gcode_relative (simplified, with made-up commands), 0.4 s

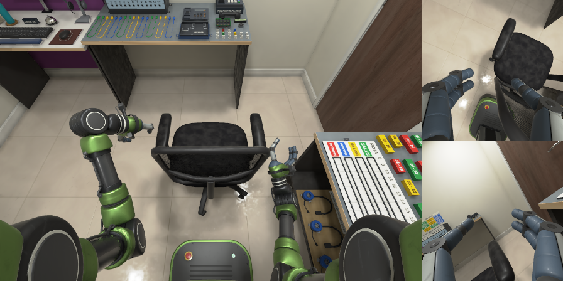R 547 -324 869, 91 -35 21, -23 -87 -43, 66, tips 0 -42 145, 12 41 147, -12 41 146. L 536 283 975, 37 8 -93, 31 -95 4, 65, tips 0 42 145, 12 -41 147, -12 -41 147. Base. Head 0 57. Camera 103 0 1599, 54 0 -84, 0 -100 0

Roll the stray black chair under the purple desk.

T1 G91 G1 X-23.6 Y7.4 Z-48.8 A30.0 B18.1 C12.4 S66.2
T2 G91 G1 X-29.7 Y-6.6 Z-62.9 A-32.5 B19.9 C13.0 S65.8
